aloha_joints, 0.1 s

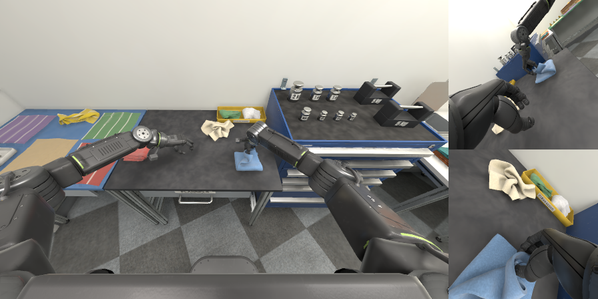R joints 56 21 -68 64 42 -66 43, 617 -122 840, -24 0 -97, 97 0 -24, 18, tips 13 24 104, 20 55 105, 5 55 105, -8 35 53, -18 33 48. L joints 61 50 -80 81 124 -36 -66, 568 171 913, 13 -28 -95, -40 87 -31, 22, tips 13 -22 104, 20 -57 105, 5 -57 105, -8 -34 55, -18 -33 50. Torso joints 781. Base. Head 0 50. Camera 132 1 1447, 64 0 -77, 0 -100 0
[1.059, 0.879, -1.396, 1.412, 2.168, -0.634, -1.156, 0.27, 0.013, -0.022, 0.104, 0.020, -0.057, 0.105, 0.005, -0.057, 0.105, -0.008, -0.034, 0.055, -0.018, -0.033, 0.050, 0.975, 0.365, -1.179, 1.120, 0.731, -1.151, 0.754, 0.23, 0.013, 0.024, 0.104, 0.020, 0.055, 0.105, 0.005, 0.055, 0.105, -0.008, 0.035, 0.053, -0.018, 0.033, 0.048, 0.781, 0.000, 0.000, 0.000, -0.001, 0.874]

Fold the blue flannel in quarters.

[1.059, 0.879, -1.396, 1.412, 2.168, -0.634, -1.156, 0.27, 0.013, -0.021, 0.104, 0.020, -0.057, 0.105, 0.005, -0.058, 0.105, -0.009, -0.034, 0.055, -0.018, -0.033, 0.049, 0.975, 0.365, -1.179, 1.119, 0.731, -1.151, 0.754, 0.22, 0.013, 0.025, 0.104, 0.020, 0.055, 0.105, 0.005, 0.055, 0.105, -0.008, 0.033, 0.056, -0.018, 0.033, 0.050, 0.781, 0.000, 0.000, 0.000, 0.001, 0.874]
